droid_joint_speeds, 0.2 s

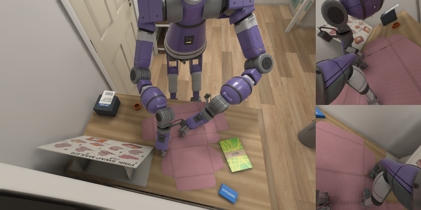R joints 51 19 -35 80 11 -77 50, 558 -163 0, -14 5 -99, 93 -33 -15, 23, tips 16 21 106, 17 73 108, 6 44 74, -10 40 66. L joints 62 28 -67 89 63 -45 -21, 467 -25 16, 4 -9 -100, -36 93 -10, 96, tips 15 18 119, 21 -106 124, 4 -106 125, -13 -107 122. Torso joints 477. Base. Camera 813 -128 828, -53 -8 -84, 1 99 -10

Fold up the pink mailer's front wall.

[-0.19, 0.16, 0.06, 0.32, 0.02, -0.07, 0.02, 0.76, 0.000, 0.000, 0.000, 0.000, 0.000, 0.000, 0.000, 0.000, 0.000, 0.000, 0.000, 0.000, 0.00, 0.00, 0.00, 0.00, 0.00, 0.00, 0.00, 0.00, 0.000, 0.000, 0.000, 0.000, 0.000, 0.000, 0.000, 0.000, 0.000, 0.000, 0.000, 0.000, 0.000, 0.000, 0.000, 0.00]
